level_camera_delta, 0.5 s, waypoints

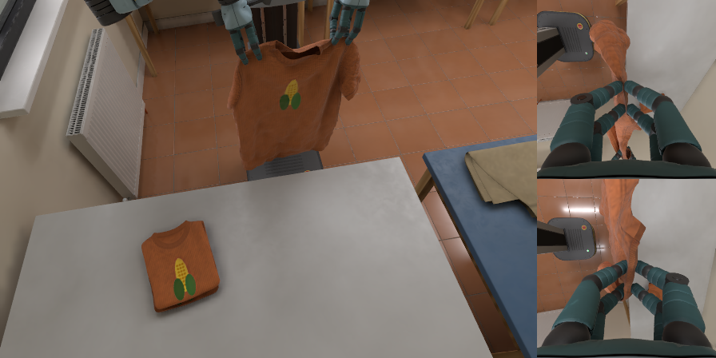R -77 513 697, 23 96 -18, 10 -21 -97, 0, tips 19 -1 131, 19 15 130, -19 12 131, -19 -3 131. L 152 503 731, -17 96 -23, 18 -20 -96, 0, tips 19 4 132, 19 -11 132, -19 -8 132, -19 7 132. Base. Camera 1753, -5 84 53, 100 6 0

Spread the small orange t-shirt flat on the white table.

R500545500500500500500t500526481i500461474m500460472r500536468 L500545500t499471480i500541469m500541467r500460468 B500500500
